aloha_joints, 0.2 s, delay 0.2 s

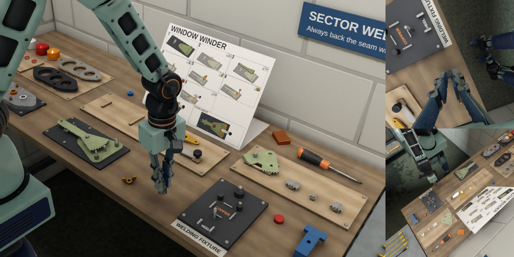R joints 46 24 20 128 -17 30 -94, 356 -180 90, 0 -1 -100, -99 17 0, 13. Torso joints 428. Base. Camera -213 -705 798, 65 50 -58, 63 -77 4
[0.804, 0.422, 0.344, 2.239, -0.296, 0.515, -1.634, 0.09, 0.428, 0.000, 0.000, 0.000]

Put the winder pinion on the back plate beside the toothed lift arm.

[0.593, 0.315, 0.430, 2.286, -0.244, 0.586, -1.410, 0.05, 0.428, 0.000, 0.000, 0.000]
